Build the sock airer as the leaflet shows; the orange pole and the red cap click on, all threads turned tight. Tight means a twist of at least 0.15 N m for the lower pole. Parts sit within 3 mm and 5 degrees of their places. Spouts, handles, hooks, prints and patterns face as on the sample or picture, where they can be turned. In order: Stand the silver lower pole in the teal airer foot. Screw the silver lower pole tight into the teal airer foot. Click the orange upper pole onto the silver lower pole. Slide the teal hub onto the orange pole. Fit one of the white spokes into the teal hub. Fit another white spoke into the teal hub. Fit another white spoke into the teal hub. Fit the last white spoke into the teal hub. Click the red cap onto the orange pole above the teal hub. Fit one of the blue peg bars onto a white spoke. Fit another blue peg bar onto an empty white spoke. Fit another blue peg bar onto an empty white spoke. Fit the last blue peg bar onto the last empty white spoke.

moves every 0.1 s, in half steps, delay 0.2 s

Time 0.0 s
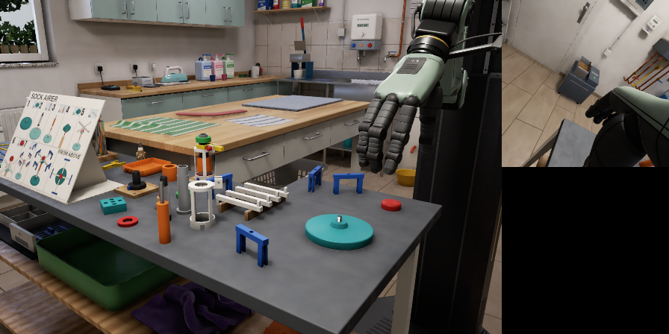C516 R564543408500600500426500433115t519487648i527625649m505626650r484626645e618525500

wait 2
Ri501500500m501500500r500488501
Ri502500500m502500500r500451492
Ri503500500m502500500r502430465
Rm502500500r503442438
Rr503474446
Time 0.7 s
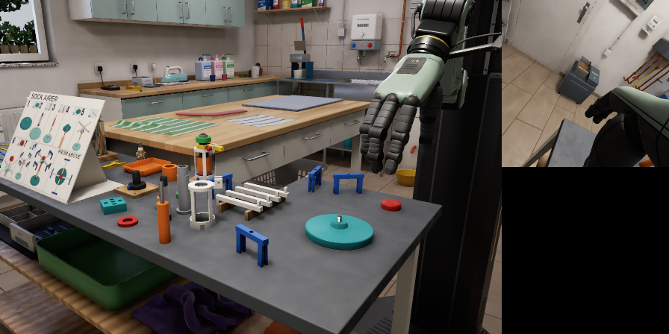C516 R564543408500600500426500433115t519487648i529625649m507626650r483590642e618525500

hold
Rr500500491
Rr500500498
B497500498
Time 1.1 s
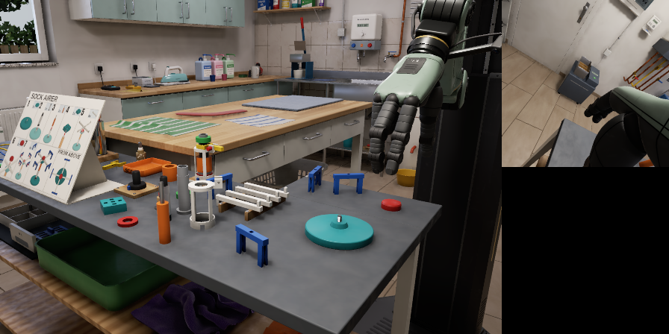C516 R564543408500600500426500433115t519487647i530625649m508626650r486548581e618525500

B491500493
B482500487
B473500480
B465501474
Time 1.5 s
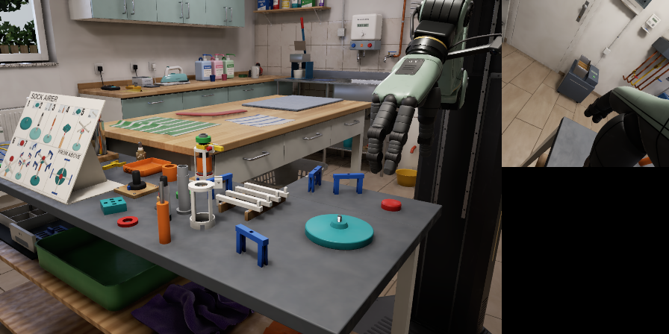C516 R564543410500600500425500434115t519487647i530625649m508626650r486548580e619525501

R502496505 B457501468
B451502465
B447502461
B443502459
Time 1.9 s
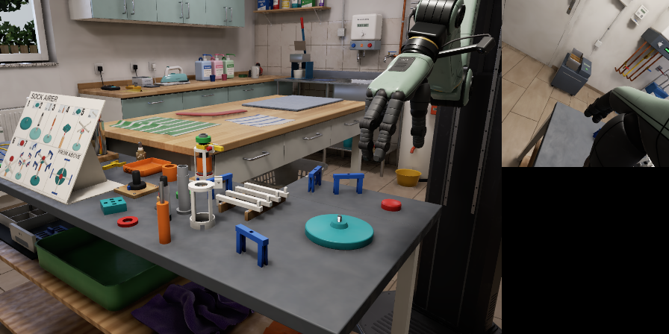C516 R567543429500600500420500440115t519487647i530625649m508626650r486548580e628525513

B441502458
B440503457
R500500500 B441503457
B443502460
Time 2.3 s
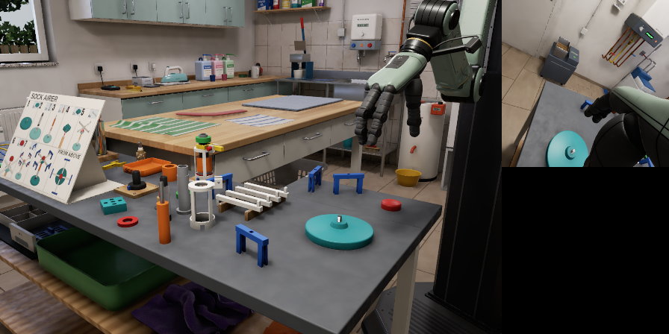C516 R574543456500600500413500451115t519487647i530625649m508626650r486548580e645525530

B446502463
B450502464
B457502469
B464501475
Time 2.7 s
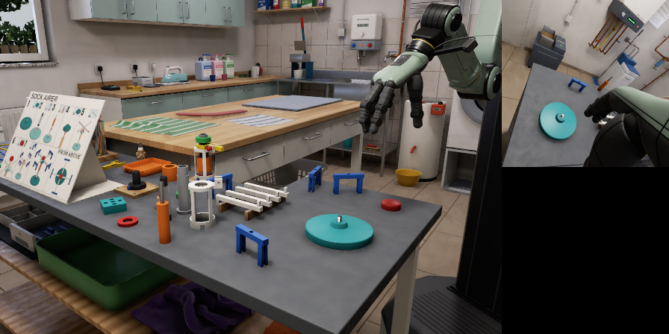C516 R584543481500600500407500463115t519487647i530625649m508626650r486548580e665525546

R497502497 B472501481
B480501486
B489501492
R499502497 B497500495
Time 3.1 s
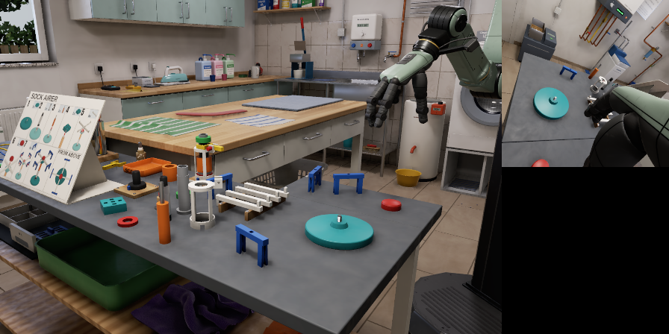C516 R592543495500600500405500470115t519487647i530625649m508626650r486548580e678525555

B501500488
B501500474
R497500503 B500500461
B500500451
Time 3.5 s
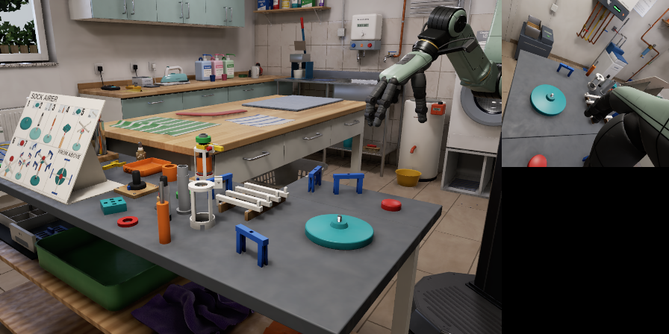C516 R591543499500600500404500472115t519487647i530625649m508626650r486548580e681525557

B500500446
R499500502 B500500444
B500500445
B500500450
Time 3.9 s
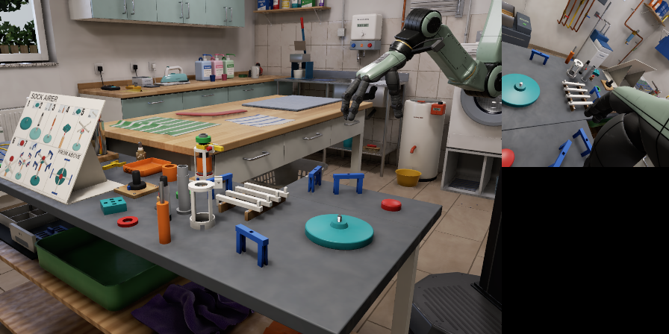C516 R581543520500600500401500487115t519487647i530625649m508626650r486548580e678525562

B500500458
B500500470
R501500498 B500500483
R500500496 B501500495
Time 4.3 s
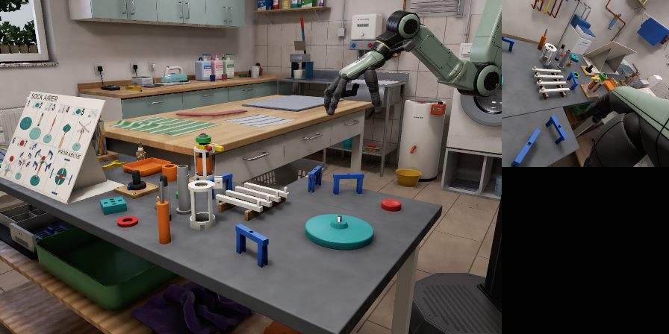C516 R574543540500600500400500502115t519487647i530625649m508626650r486548580e676525569

B505500500
R501500498 B512500501
B518500500
B524500499
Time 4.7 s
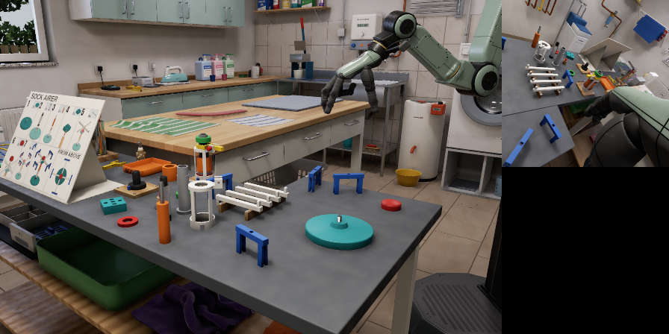C516 R572543542500600500400500503115t519487647i530625649m508626650r486548580e675525570

B530500499
B536500498
B540500498
B545500498
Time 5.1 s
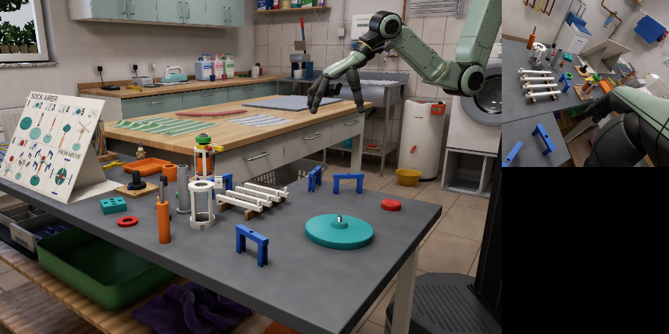C516 R560543542500600500400500503115t519487647i530625649m508626650r486548580e665525570

B550500499
B553500499
B556500499
B559500499
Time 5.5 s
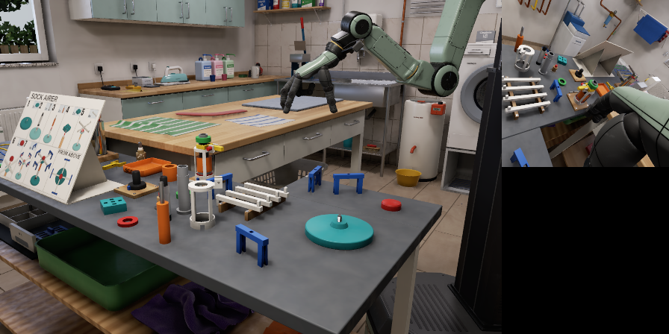C516 R539543544500600500400500504115t519487647i530625649m508626650r486548580e645525571

B562500499
B563500499
B563500499
B564500499
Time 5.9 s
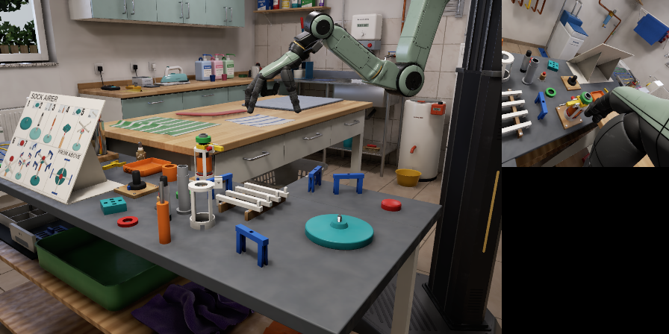C516 R513543545500600500400500504115t519487647i530625649m508626650r486548580e619525572

B564500499
B562500499
B560500499
B558500499
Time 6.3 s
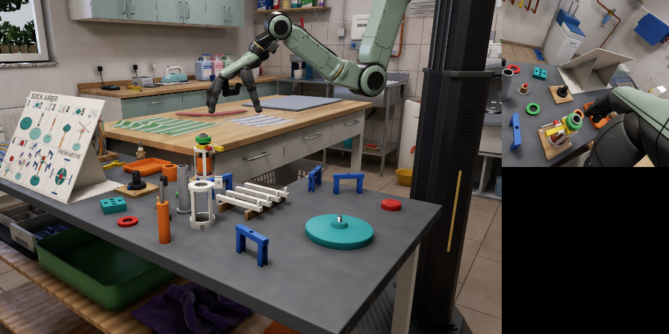C516 R484543547500600500400500504115t519487647i530625649m508626650r486548580e591525573

B556500499
B552500499
B548500499
B543500499
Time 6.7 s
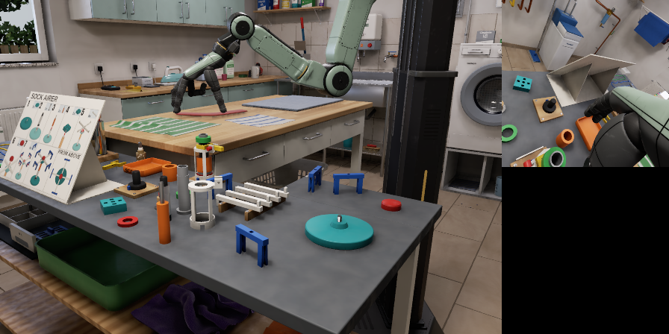C516 R458543548500600500400500505115t519487647i530625649m508626650r486548580e565525574

B538500499
B533500499
B528500500
B522500500
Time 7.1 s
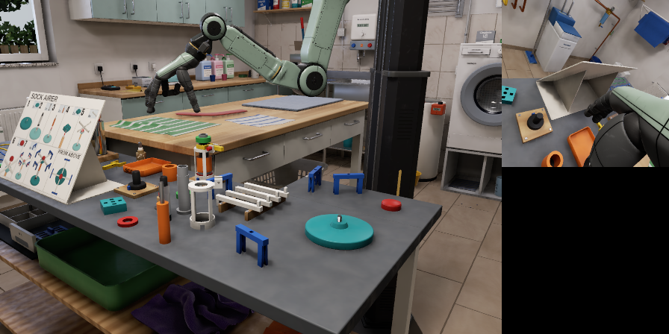C516 R440543549500600500400500505115t519487647i530625649m508626650r486548580e545525576

B516500500
B509500500
B503500501
B500500507
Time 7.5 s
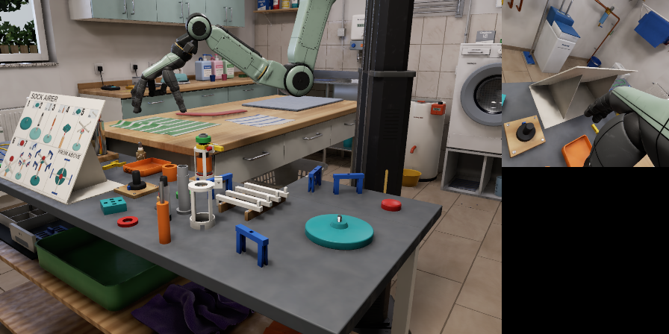C516 R431543550500600500400500505115t519487647i530625649m508626650r486548580e535525576

B500500517
B500500528
R497502497 B500500537
B500500545
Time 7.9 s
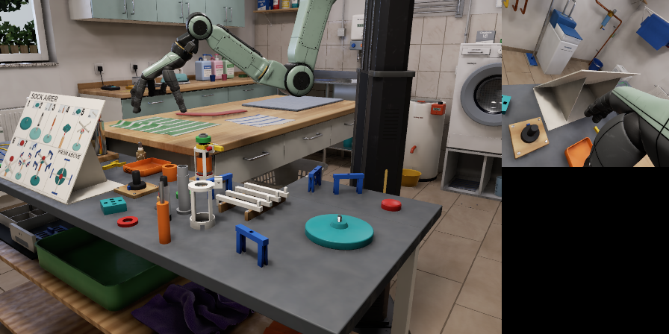C516 R432543546500600500400500502115t519487647i530625649m508626650r486548580e534525575

B500500552
R503498499 B500500557
B500500560
B500500562
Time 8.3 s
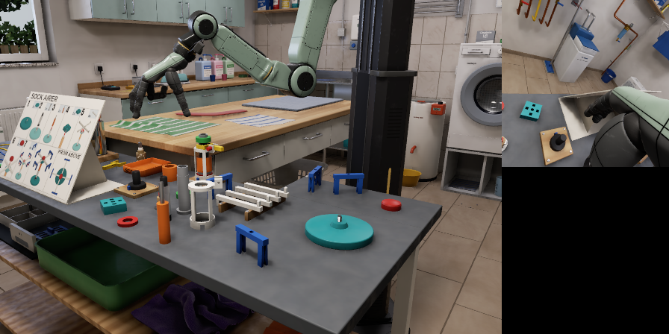C516 R439543525500600500401500487115t519487647i530625649m508626650r486548580e535525570

B500500562
B500500559
B500500555
B500500550
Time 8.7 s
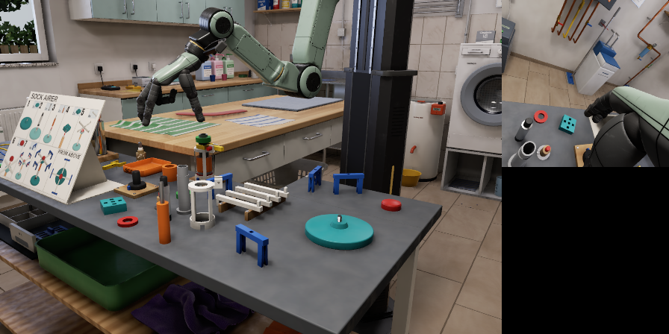C516 R452543499500600500405500469115t519487647i530625649m508626650r486548580e538525562

B500500543
B500500534
R499500502 B500500525
B500500515
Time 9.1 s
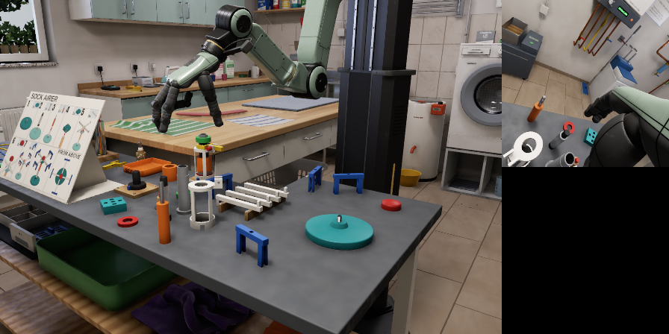C516 R465543482500600500411500455115t519487647i530625649m508626650r486548580e542525556

R499500504
hold
hold
hold
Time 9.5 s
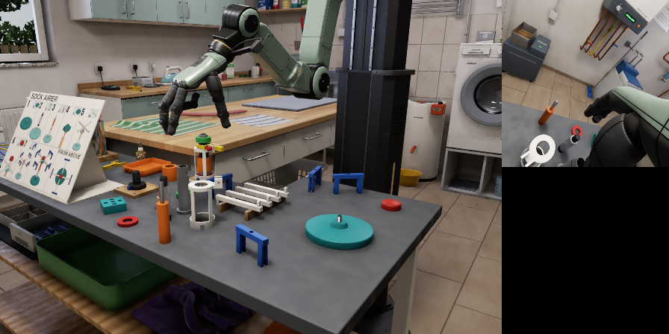C516 R469543478500600500412500452115t519487647i530625649m508626650r486548580e543525555

hold
R496504499500490500500t500501500i500498501m500499500
R490508498500480500500t500504501i500493501m500496500
R484512498500472500500t500507501i500490501m500493500
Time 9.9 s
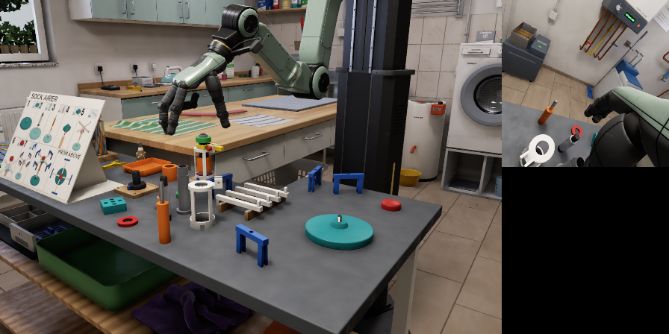C516 R469543479500600500413500451115t519487647i530625649m508626650r486548580e543525555

R480514497500468500500t500509501i500490500m500490500
R480514497498466499500t500510500i500491499m500489500
R480514497498464499500t500510500i500490500m500489500
R480516497500464500500t500510500i500490500m500490500
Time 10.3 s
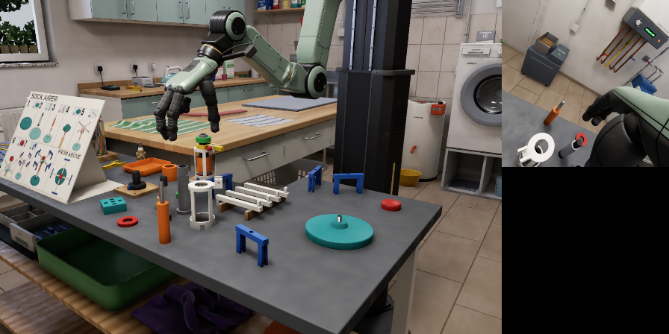C516 R465546478500600500426500433099t520496649i530613650m508616650r486548580e541525556

R482516497499466502500t500511500i500489500m500490500
R482516497499466502500t500511500i500489500m500489500
R482516497500466500500t500511500i500489500m500489500
R482516496498464499500t500510500i500490500m500489500
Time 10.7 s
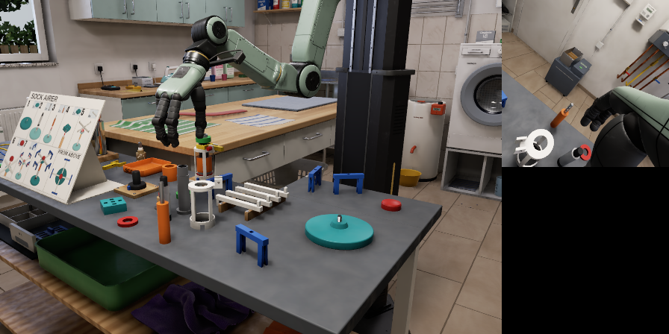C516 R461550477500600500447500415072t520509649i530599650m508603650r486548580e537524555

R480516497498464499500t500510500i500495500m500489500
R482516497500466500500t500509500i500495500m500495500
R482516497500466500500t500502500m500496500
R482516497500466500500t500503500m500498500
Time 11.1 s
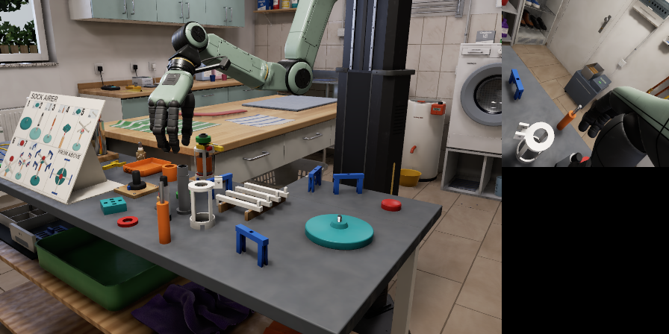C516 R457553477500600500472500404047t520522649i530589650m508589650r486548580e530522553

R482516497500466500500t500508499i500495499m500494499r500500499
R484518496500464500500t500501500i501500500m500499500r501500500
R484518496500464500500t499500500
R484518498500466500500t500498500i500502500
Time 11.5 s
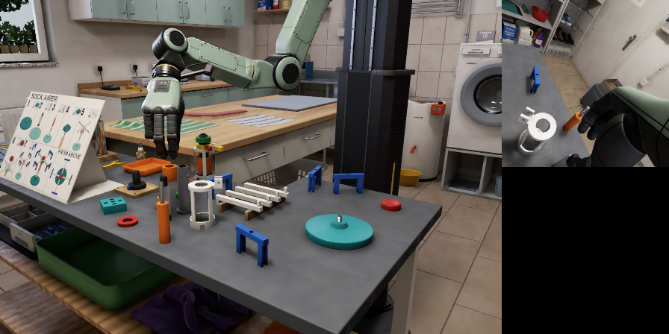C516 R453557476500600500499500400036t520529648i530583650m508584649r486548580e521518550

R484520498500466500500
R488520498500466500500r499500500
R488520498500466500500
R492518499500470500500
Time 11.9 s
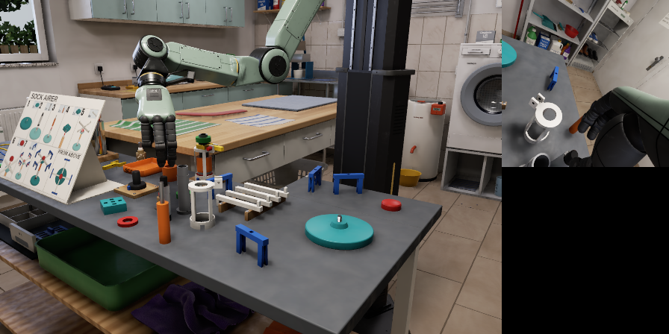C516 R449562475500600500526500404039t520527648i531585650m508585650r487548580e512513546

R496514500500478500500
R500508500500488500500
R500502500
hold
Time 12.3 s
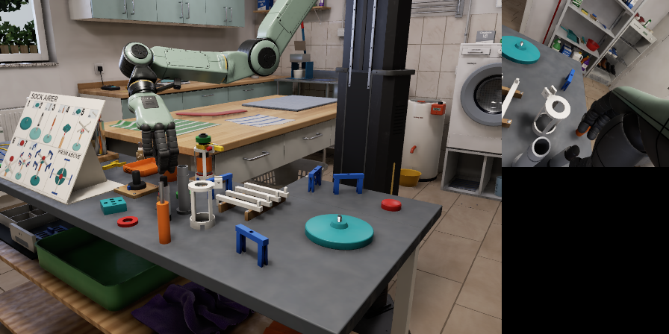C516 R448565475500600500545500411039t520527648i531585650m508586650r486548580e505507542

hold
R501510498
R500524496
R500540496
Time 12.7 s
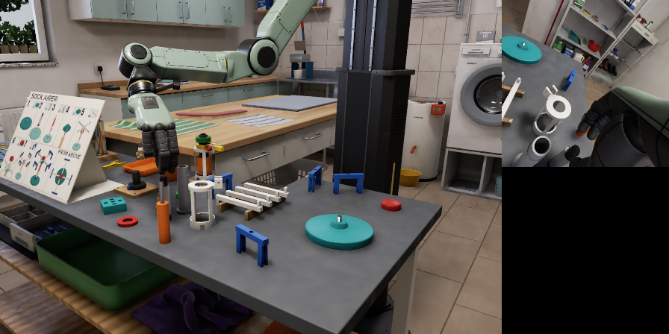C516 R448566475500600500546500411039t520527648i531585650m508586650r486548580e504507542

R501550498
R500552500
R500544500
R500532500
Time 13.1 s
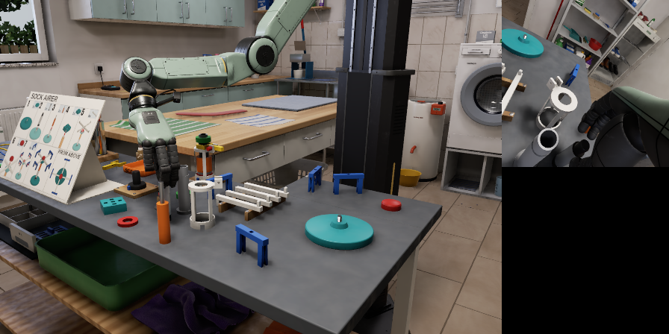C516 R448575474500600500546500411039t520527648i531585650m508586650r486548580e503506541

R500522500
hold
R500502500
Rt500501500i500499500m500498500
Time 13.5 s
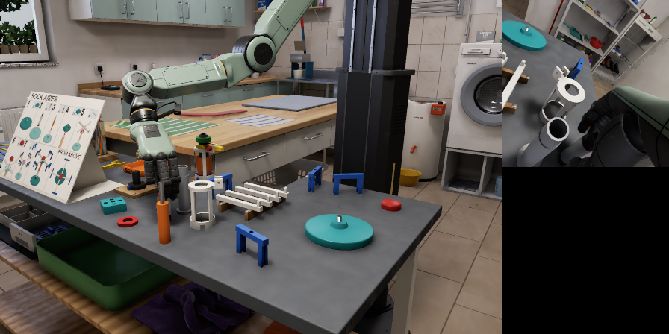C516 R448582474500600500546500411039t520527648i531585650m508586650r486548580e502504540

Rt500504500i500496500m500495500
hold
Rt500504500i500496500m500495500
Rt500503500i500496500m500495500
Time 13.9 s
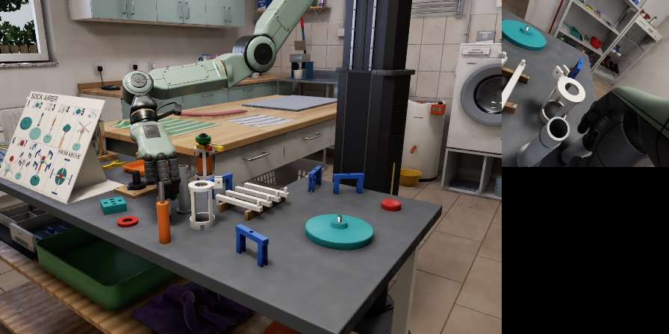C516 R448582474500600500546500411034t520529648i531583650m508582650r486548580e502505541

Rt500503500i500496500m500495500
Rt500503500i500496500m500495500
Rt500503500i500496500m500495500
Rt500504500i500496500m500495500
